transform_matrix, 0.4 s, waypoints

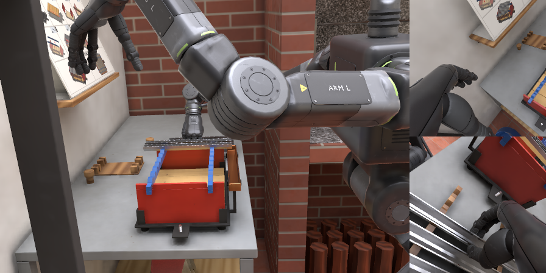R 451 -476 852, 0 -6 -100, 0 100 -6, 16, tips 15 29 124, 23 60 126, 7 60 125, -10 40 58, -22 40 53. L 560 157 1268, -11 -16 -98, -90 43 3, 96, tips 15 12 123, 21 -106 124, 4 -106 125, -13 -107 122, -28 -104 102. Base. Camera 351 899 1364, 5 -95 -31, -100 -4 -5
right matrix: -1.000 -0.003 0.000 0.451 -0.003 0.998 -0.057 -0.476 0.000 -0.057 -0.998 0.852; gripper: 0.016; thumb: 0.015 0.029 0.124; index: 0.023 0.060 0.126; middle: 0.007 0.060 0.125; ring: -0.010 0.040 0.058; little: -0.022 0.040 0.053
left matrix: -0.413 -0.904 -0.110 0.560 -0.890 0.426 -0.162 0.157 0.194 0.031 -0.981 1.268; gripper: 0.096; thumb: 0.015 0.012 0.123; index: 0.021 -0.106 0.124; middle: 0.004 -0.106 0.125; ring: -0.013 -0.107 0.122; little: -0.028 -0.104 0.102
base: 0.000 0.000 0.000

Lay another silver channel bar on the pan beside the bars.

right matrix: -1.000 -0.004 -0.005 0.452 -0.004 0.999 -0.052 -0.471 0.005 -0.052 -0.999 0.864; gripper: 0.001; thumb: 0.018 0.058 0.113; index: 0.021 0.045 0.120; middle: 0.006 0.047 0.119; ring: -0.010 0.042 0.056; little: -0.022 0.041 0.051
left matrix: -0.413 -0.904 -0.110 0.562 -0.890 0.426 -0.161 0.155 0.192 0.032 -0.981 1.268
